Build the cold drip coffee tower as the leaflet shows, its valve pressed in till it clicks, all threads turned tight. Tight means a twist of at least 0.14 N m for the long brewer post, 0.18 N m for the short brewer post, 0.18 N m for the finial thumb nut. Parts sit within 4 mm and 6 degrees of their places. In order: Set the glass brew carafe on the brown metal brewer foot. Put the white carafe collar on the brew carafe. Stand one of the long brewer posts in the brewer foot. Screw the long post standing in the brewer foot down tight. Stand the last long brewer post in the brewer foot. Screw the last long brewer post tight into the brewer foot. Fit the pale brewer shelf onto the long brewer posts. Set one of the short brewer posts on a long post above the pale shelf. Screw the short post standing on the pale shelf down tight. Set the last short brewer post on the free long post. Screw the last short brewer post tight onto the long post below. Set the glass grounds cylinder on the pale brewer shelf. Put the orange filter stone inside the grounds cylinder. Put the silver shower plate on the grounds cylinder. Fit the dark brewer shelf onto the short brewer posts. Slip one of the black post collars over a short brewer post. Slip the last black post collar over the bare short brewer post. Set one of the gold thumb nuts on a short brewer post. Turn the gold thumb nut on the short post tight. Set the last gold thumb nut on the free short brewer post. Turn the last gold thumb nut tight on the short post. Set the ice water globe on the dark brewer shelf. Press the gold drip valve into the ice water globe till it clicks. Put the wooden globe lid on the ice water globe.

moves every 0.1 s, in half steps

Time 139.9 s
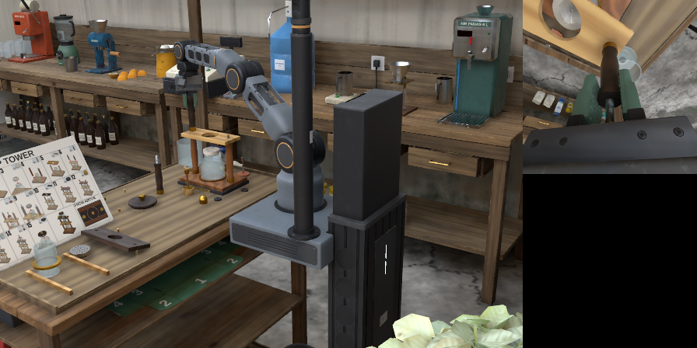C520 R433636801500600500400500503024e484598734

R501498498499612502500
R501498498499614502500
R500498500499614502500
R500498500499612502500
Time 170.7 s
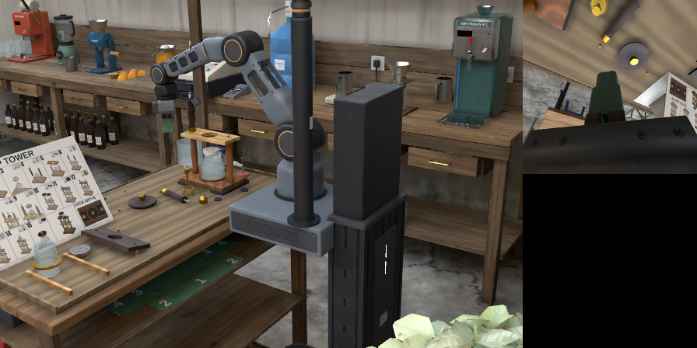C520 R418647759499600500510501401000e484572712

R507530490499508502540
R512554481500522504540
R517576475500538506540
R518592468501554509538
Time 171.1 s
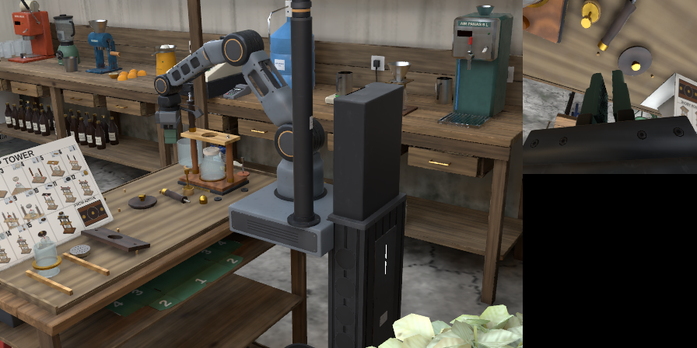C520 R420658756496600501495500400015e484572712

R518598467502566512500
R521600465503570512500
R523600466504570510500
R521594470505562509500
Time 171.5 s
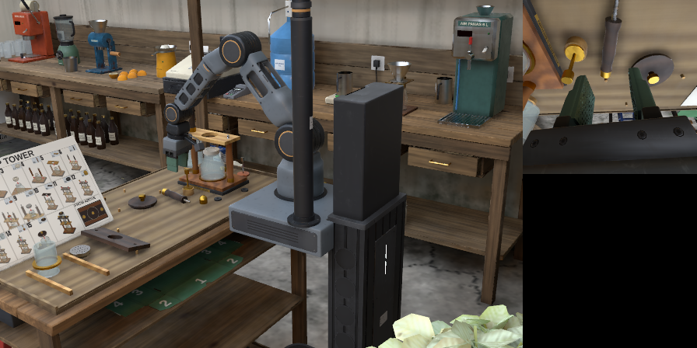C520 R424679749490599507448500415044e482573711

R520584474505550509500
R515562480504532506500
R511540485501518503500
R505518493
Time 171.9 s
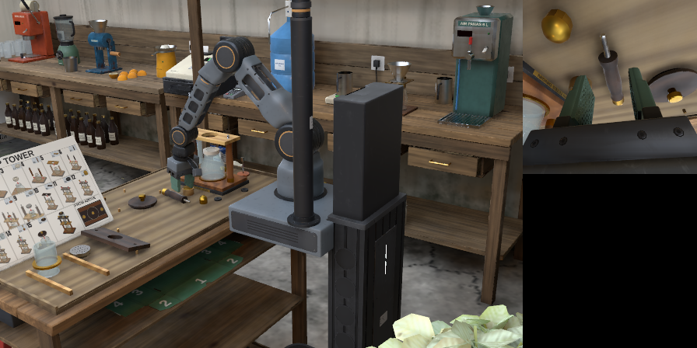C520 R427693744488598512428500431044e477577711

hold
hold
hold
R497514503
